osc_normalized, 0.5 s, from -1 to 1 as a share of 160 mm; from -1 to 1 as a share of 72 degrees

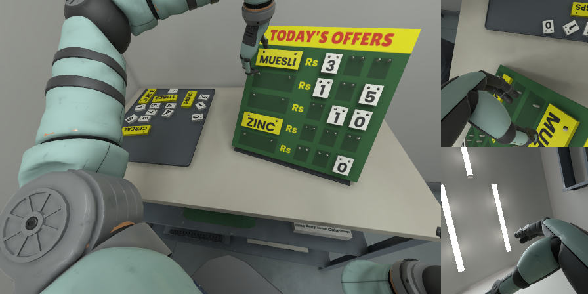R 289 -113 315, 15 44 89, 5 -90 44, 81, tips 13 -10 103, 18 89 104, 3 90 105. L 578 293 274, 74 0 -67, 66 -14 73, 53, tips 13 -6 104, 18 -71 105, 3 -72 105. Base. Head 39 42. Camera 141 53 482, 46 47 -75, 62 -78 -10

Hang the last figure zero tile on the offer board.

[-0.002, 0.002, 0.001, 0.000, 0.000, 0.000, -1.00, 0.000, 0.000, 0.000, 0.000, 0.000, 0.000, 0.000, 0.000, 0.000, -0.240, 0.364, -0.201, 0.151, 0.048, -0.381, -0.30, 0.000, 0.000, 0.000, 0.000, 0.000, 0.000, 0.000, 0.000, 0.000, 0.000, 0.000, 0.000, 0.000, 0.000]
